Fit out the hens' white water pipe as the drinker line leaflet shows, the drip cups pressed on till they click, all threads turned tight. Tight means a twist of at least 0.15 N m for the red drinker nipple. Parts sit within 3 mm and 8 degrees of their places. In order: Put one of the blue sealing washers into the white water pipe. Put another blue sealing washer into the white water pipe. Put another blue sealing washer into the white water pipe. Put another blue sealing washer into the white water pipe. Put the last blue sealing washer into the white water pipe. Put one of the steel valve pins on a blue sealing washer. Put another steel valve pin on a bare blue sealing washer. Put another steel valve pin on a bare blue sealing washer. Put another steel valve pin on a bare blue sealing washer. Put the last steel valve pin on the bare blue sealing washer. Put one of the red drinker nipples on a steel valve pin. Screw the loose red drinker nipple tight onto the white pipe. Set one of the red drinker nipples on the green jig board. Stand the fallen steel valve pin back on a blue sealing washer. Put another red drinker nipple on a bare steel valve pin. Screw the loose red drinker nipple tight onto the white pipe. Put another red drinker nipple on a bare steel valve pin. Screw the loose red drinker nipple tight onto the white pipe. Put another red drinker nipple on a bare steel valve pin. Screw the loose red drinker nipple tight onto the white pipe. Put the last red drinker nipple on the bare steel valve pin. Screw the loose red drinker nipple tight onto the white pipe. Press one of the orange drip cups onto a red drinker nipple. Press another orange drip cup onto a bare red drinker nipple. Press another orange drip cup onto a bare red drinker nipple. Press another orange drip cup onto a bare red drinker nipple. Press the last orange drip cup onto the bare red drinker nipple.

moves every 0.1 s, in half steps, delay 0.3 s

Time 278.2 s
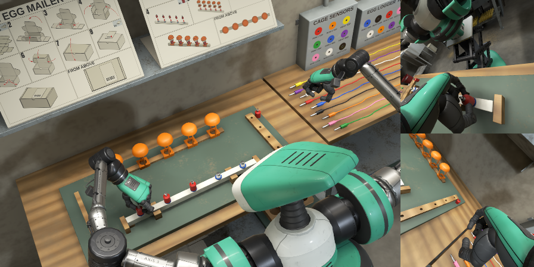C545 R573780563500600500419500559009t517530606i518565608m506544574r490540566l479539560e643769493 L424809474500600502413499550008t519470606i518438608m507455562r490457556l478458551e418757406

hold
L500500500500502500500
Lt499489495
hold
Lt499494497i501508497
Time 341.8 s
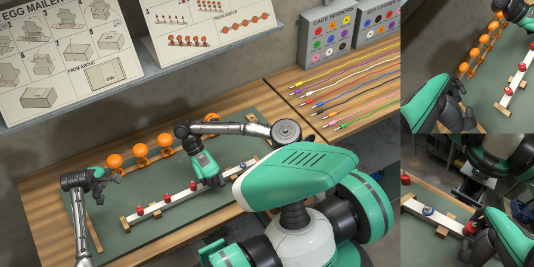C545 R484816506519598510547500412016t518525606i518568608m506544571r490540563l478540557e539763503 L401780471500600500503500400017t517475606i517430608m506456574r490460566l479461559e419764372

R508470501485500531500l501500501
R515464506480500537500
R512476506488500524500
Rl500499501
hold
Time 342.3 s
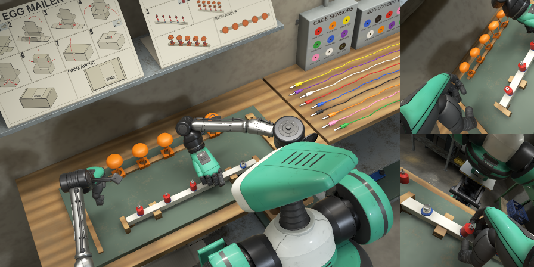C545 R484813506510599506547500412016t517526606i517569608m506544574r490540565l478540559e544761506 L400780471500600500503500400017t517475606i517430608m506456574r490460566l479461559e419764372

hold
R499516498511500477500
R496530498520500460500e427506455
R494532495518500467500
R498524501m500500502
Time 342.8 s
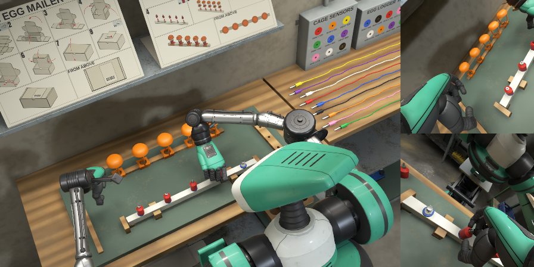C545 R484810506500600501547500412016t517526606i517569608m506544574r490540566l479539560e550761509 L401780471500600500503500400017t517475606i517430608m506456574r490460566l479461559e419764372

hold
R504502502
hold
R499500498
hold
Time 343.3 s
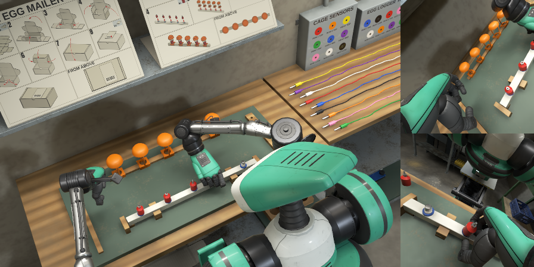C545 R485816506519598511547500412016t517526606i517569608m507544574r490540566l479539560e540763503 L401780471500600500503500400017t517475606i517430608m506456574r490460566l479461559e419764372

hold
Rt501505500i501495500
hold
Ri501495500
Rt500502500i500495500
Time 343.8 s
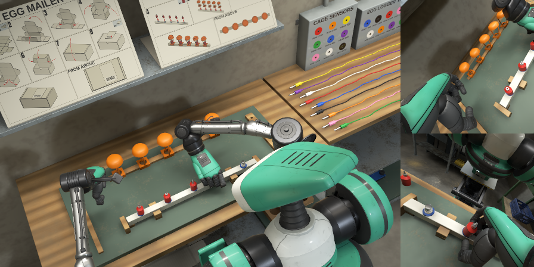C545 R485816506519598511547500412016t517526606i517569608m507544575r490540566l479539560e540763503 L401780471500600500503500400017t517475606i517430608m506456574r490460566l479461559e419764372

Rt500498500i500499500
Rt500501498i500497498m500500498r500500499l500501498
Rt500504497i501494496m500500497r500500497l501500497
Rt500506497i501493496m500500497l501500497
Rt500506498i501492497m500500497r500500497l501501497
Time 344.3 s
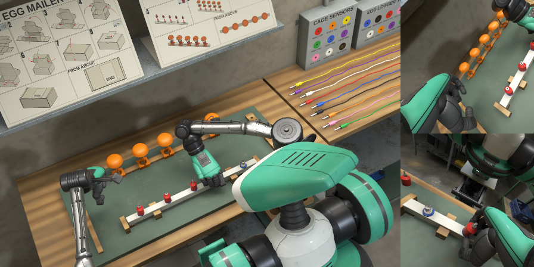C545 R485816506519598511547500412010t518529607i518564608m507544575r490540566l479539560e540763503 L401780471500600500503500400017t517475606i517430608m506456574r490460566l479461559e419764372

Rm500500497r500500497l501500497
Rm500500497l500500498
Rm500500497r500500497l500500498
hold
Rt500503499i501495498m500500499r500500499
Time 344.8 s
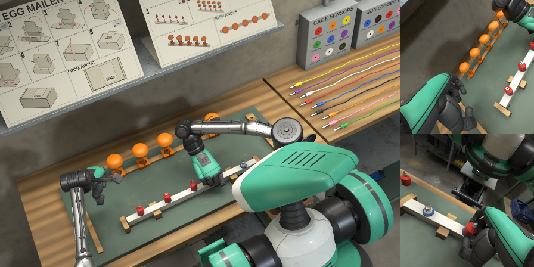C545 R485816506519598511547500412008t517530606i518563608m507544570r490540561l479539555e540763503 L401780471500600500503500400017t517475606i517430608m506456574r490460566l479461559e419764372

Rt500499500i500499500m500500502r500500501l500500501
Ri500501500m500500502
Rt500498500i500502500
Rt500497500i500503500
Rt500497501i500503500
Rt500497500i500503500r500500501
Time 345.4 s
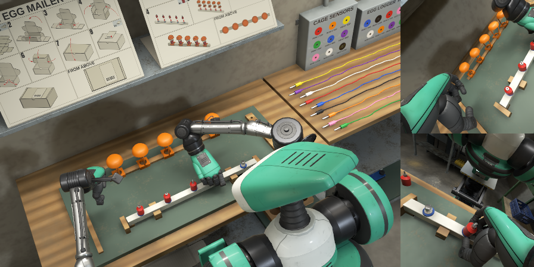C545 R485816506519598511547500412010t517529606i518564608m507544569r491540560l479540555e540763503 L401780471500600500503500400017t517475606i517430608m506456574r490460566l479461559e419764372

Rm500500503r500500502l500500502
R499498498m500500504r500501503l500500503
R496494498r499501503
R498482497493500510500m500500502r500500502
R506466501484500532500r500500502l500500502
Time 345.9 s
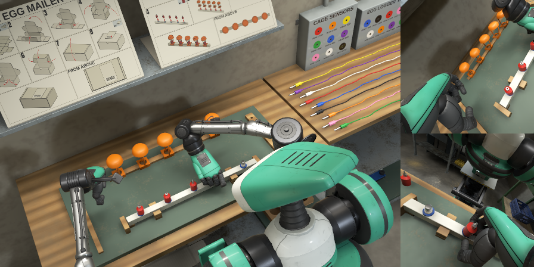C545 R485816506519598511547500412016t517525606i518568608m507544571r491540562l478540556e540763503 L401780471500600500503500400017t517475606i517430608m506456574r490460566l479461559e419764372

R508464504480500537500
R507478502488500524500r500500502
R502496499m500500501
hold
hold
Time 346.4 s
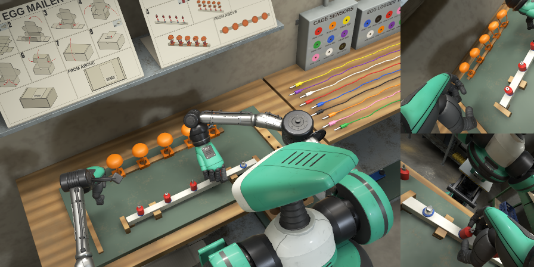C545 R485810506501600501547500412016t517525606i518568608m507544574r490541565l478540559e548761508 L401780471500600500503500400017t517475606i517430608m506456574r490460566l479461559e419764372

Rt500505501i500495500
hold
Rt500504500i500495500
Rt500502500i501495500
Rt500497500i501495500
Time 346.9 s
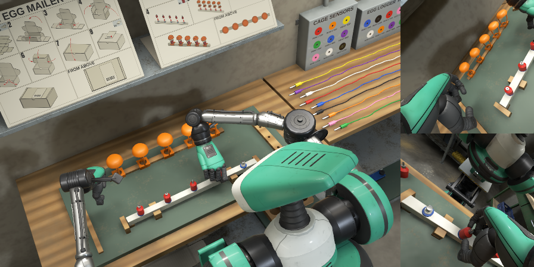C545 R484810506500600500547500412012t517527607i518566608m507544574r490540566l478540559e550761509 L401780471500600500503500400017t517475606i517430608m506456574r490460566l479461559e419764372

Rt500505497i501493496m500500498r500500498l501500499
Rt501514493i502487491m500500497r500500497l501500498
Rt502521489i504481487m500500497l501500497
R501500502500516500500t503521488i505480486m500500497r500500497
R502500503499542498500t503523487i505477485m500500497r500500497l500500498
R501500504499572498500t502519490i504480488m500500497l500500498e556494526
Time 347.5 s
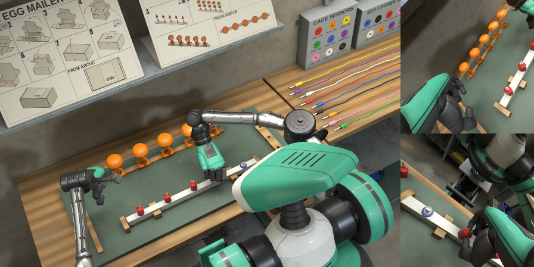C545 R484810506500600500547500412008t517530606i518561608m507544573r490541565l479540558e550761509 L401780471500600500503500400017t517475606i517430608m506456574r490460566l479461559e419764372

R504498505499598498500t502517491i504481489m500500497r500500497l500500498
R504498505500614500500t503520489i505478486m500500497l500501498e611488535
R504498502498620501500t504522487i505476484m500500497r500500497l500501498e617484527
R504498502498620501500t504525484i506474481m500500497l500501498e614466513
R506498501497618500500t505526483i507473480m500500497r499501498l500501498
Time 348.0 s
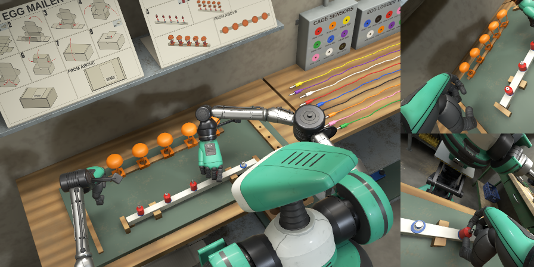C545 R484810507501600501504501400007t516531606i518562609m507544568r491540561l479540555e560760514 L401780471500600500503500400017t517475606i517430608m506456574r490460566l479461559e419764372

R504498499498614501500m500501498l500501498e585442487 Le500500500
R503498498498608501500m500501498
R502498493498600501500t504526483i507473479r500501499e531400457
R501498492498590501500
R501500492498582501500
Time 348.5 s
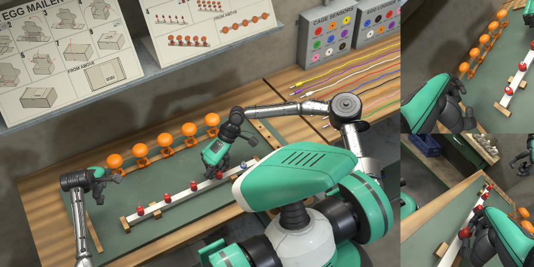C545 R485810508501600500416501446007t517531607i518562609m507544564r490541557l478541552e586751517 L401780471500600500503500400017t517475606i517430608m506456574r490460566l479461559e419764372

R498500491498580501500r500502499e442370398
R498500491499578498500e418372372
R498500491499576498500e422410388
R500502493500580497500e445460436
R500502493499594498500e455496483
